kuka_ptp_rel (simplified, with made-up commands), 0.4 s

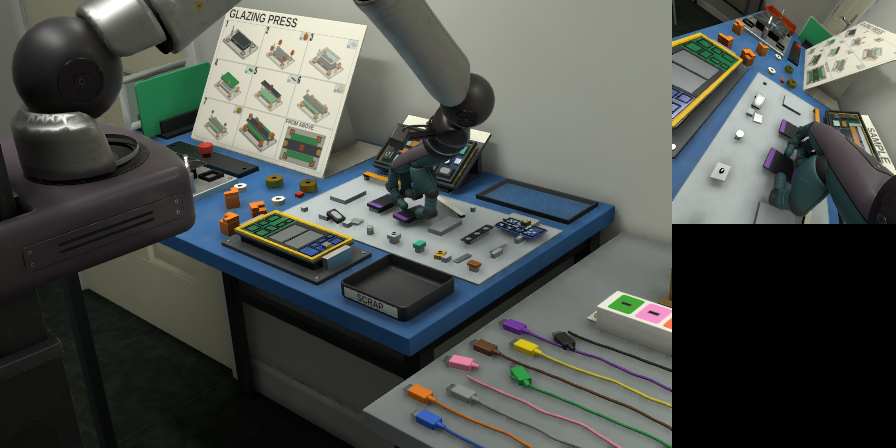R joints 10 69 2 74 -135 -52 53, 582 34 7, -3 -1 -100, 9 100 -1, 15, tips 18 25 107, 18 66 108, 7 44 70, -10 40 62, -21 39 56. Torso joints 760. Base. Camera -308 -952 617, 54 73 -42, 78 -63 -8

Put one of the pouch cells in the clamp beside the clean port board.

PTP_REL {A1 0.69, A2 -3.00, A3 1.20, A4 3.97, A5 -0.96, A6 0.98, A7 -0.30}
GRIP(0.3)
SET_middle({middle_x 0.0, middle_y 0.1, middle_z -2.7})
SET_ring({ring_x 0.1, ring_y -0.2, ring_z -2.4})
SET_little({little_x -0.6, little_y 0.1, little_z -1.3})
